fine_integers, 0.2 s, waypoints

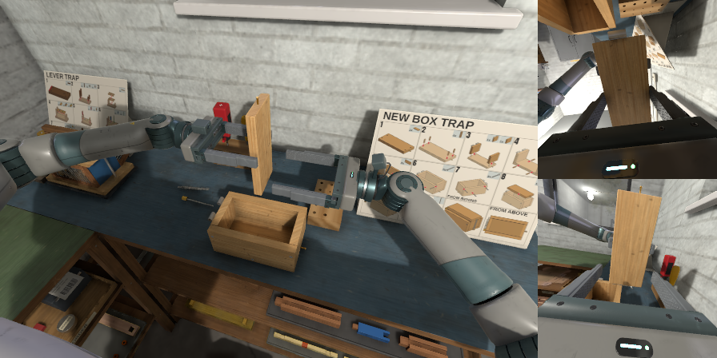R 578 -47 202, 0 100 0, 100 0 0, 114. L 581 12 260, 0 -100 0, 100 0 -1, 94. Base. Camera 131 -166 636, 67 24 -70, 30 -95 -4
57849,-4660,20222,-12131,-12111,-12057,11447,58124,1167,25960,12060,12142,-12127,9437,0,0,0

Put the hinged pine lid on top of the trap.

57864,-3920,20170,-12100,-12076,-12075,11447,58112,1161,26008,12050,12132,-12132,8436,-1,9,3
